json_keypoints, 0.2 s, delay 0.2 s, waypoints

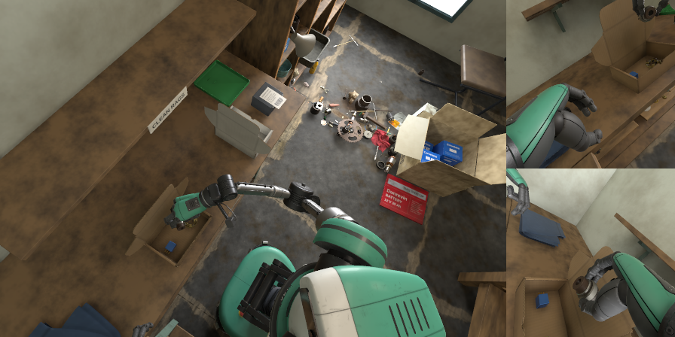R 514 -16 1029, 21 31 -93, 54 76 37, 31, tips 15 23 124, 23 67 125, 7 71 125, -10 43 56, -22 42 51. L 383 301 961, 7 -30 -95, -95 26 -15, 32, tips 15 -23 124, 23 -70 126, 6 -70 125, -10 -40 66, -21 -39 59. Base. Camera 314 63 1965, 10 -38 -92, -84 -52 13
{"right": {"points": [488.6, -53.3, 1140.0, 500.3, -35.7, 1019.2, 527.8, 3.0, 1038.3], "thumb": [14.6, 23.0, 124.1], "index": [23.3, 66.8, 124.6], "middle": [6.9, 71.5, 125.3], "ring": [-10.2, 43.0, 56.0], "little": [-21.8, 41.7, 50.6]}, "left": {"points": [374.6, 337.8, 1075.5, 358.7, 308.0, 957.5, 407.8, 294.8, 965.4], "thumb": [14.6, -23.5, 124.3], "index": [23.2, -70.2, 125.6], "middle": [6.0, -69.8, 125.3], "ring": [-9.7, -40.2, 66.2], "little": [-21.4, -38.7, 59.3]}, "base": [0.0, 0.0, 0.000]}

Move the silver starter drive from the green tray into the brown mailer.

{"right": {"points": [502.3, -33.3, 1083.3, 508.1, -14.9, 963.5, 518.9, 18.0, 974.5], "thumb": [16.8, 55.0, 113.2], "index": [21.6, 54.5, 121.2], "middle": [5.9, 51.5, 116.3], "ring": [-10.6, 42.5, 55.7], "little": [-21.4, 41.7, 50.5]}, "left": {"points": [374.9, 338.2, 1075.0, 359.3, 308.3, 957.0, 407.8, 295.3, 964.9], "thumb": [14.8, -23.5, 124.3], "index": [23.2, -69.8, 125.4], "middle": [6.0, -69.9, 125.3], "ring": [-9.8, -40.6, 65.5], "little": [-21.1, -38.6, 59.2]}, "base": [-0.2, 0.3, 0.000]}
